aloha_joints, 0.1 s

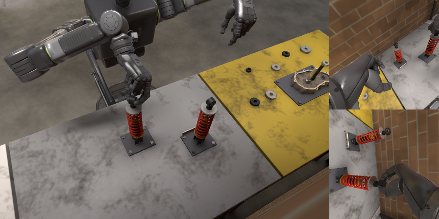R joints 128 40 -77 106 -111 93 -164, 563 -175 272, 33 -47 -82, 82 57 0, 12, tips 15 32 124, 24 59 126, 7 60 125, -10 43 56, -22 42 51. L joints 145 50 -89 88 110 -83 35, 523 200 349, -7 -25 -97, -97 26 0, 33, tips 15 -14 125, 15 -79 125, 6 -44 74, -10 -40 66, -22 -39 59. Torso joints 133. Base. Camera 984 -326 831, -49 31 -81, 49 87 3
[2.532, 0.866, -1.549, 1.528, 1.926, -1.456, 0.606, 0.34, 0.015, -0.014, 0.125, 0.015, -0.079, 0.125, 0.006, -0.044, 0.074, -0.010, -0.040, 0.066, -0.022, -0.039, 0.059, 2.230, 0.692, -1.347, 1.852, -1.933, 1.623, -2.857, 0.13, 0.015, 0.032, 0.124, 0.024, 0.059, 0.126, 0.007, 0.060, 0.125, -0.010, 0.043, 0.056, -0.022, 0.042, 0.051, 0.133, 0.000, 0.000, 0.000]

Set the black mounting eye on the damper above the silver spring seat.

[2.531, 0.866, -1.549, 1.527, 1.926, -1.455, 0.605, 0.34, 0.015, -0.014, 0.124, 0.015, -0.079, 0.125, 0.006, -0.044, 0.074, -0.010, -0.040, 0.065, -0.021, -0.039, 0.059, 2.223, 0.694, -1.350, 1.859, -1.940, 1.619, -2.851, 0.00, 0.019, 0.054, 0.117, 0.022, 0.047, 0.121, 0.006, 0.051, 0.120, -0.011, 0.042, 0.056, -0.021, 0.042, 0.051, 0.133, 0.000, 0.000, 0.000]
